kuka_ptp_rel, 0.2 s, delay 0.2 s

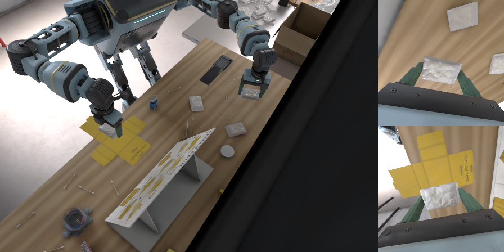R joints 149 68 -116 100 -80 87 104, 497 -425 120, 1 1 -100, 97 26 2, 83. L joints 128 6 -101 28 103 -91 -26, 700 166 113, -1 -1 -100, -75 -66 1, 83. Torso joints 345. Base. Camera 1115 -645 1048, -39 42 -82, 64 76 8

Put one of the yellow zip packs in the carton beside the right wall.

R: PTP_REL {A1 -0.69, A2 0.11, A3 -0.16, A4 0.11, A5 -0.41, A6 -0.75, A7 0.00}
R: GRIP(80.6)
L: PTP_REL {A1 -0.02, A2 -0.07, A3 0.00, A4 -0.13, A5 0.00, A6 -0.01, A7 -0.06}
L: GRIP(80.6)
